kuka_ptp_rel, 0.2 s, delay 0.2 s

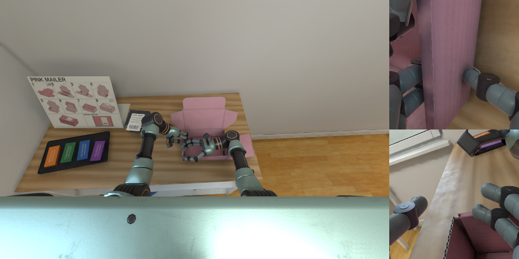R joints 7 -7 64 72 -96 -3, 380 45 103, -21 97 -14, 95 16 -28, 50, tips 0 -36 146, 12 35 146, -12 26 145. L joints 10 -7 79 26 -89 -89, 470 57 38, 0 -54 -84, 0 84 -54, 12, tips 0 18 142, 12 -12 144, -12 -12 144. Torso joints 825. Base. Head 0 60. Camera 115 -1 770, 51 0 -86, 0 -100 0

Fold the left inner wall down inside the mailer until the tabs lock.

R: PTP_REL {A1 -0.47, A2 -0.33, A3 3.70, A4 1.99, A5 -0.81, A6 -0.40}
R: GRIP(62.6)
R: SET_thumb({thumb_x 0.0, thumb_y 1.5, thumb_z 0.2})
R: SET_index({index_x 0.0, index_y -1.1, index_z 0.5})
R: SET_middle({middle_x 0.0, middle_y 2.4, middle_z 0.0})
L: PTP_REL {A1 -0.09, A2 0.04, A3 0.11, A4 0.02, A5 0.03, A6 -0.04}
L: GRIP(12.0)
